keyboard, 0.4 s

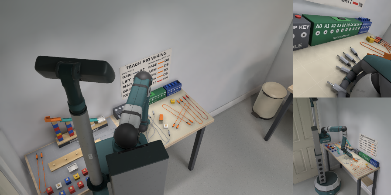R -14 1453 1129, -29 93 22, 61 0 79, 0, tips 17 36 105, 19 55 107, 7 44 66. Base. Camera 1449, 1 71 70, 100 -1 0

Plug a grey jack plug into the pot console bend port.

> a1 r26 thumb -1 -8 4 index -1 7 4 middle 0 1 -2
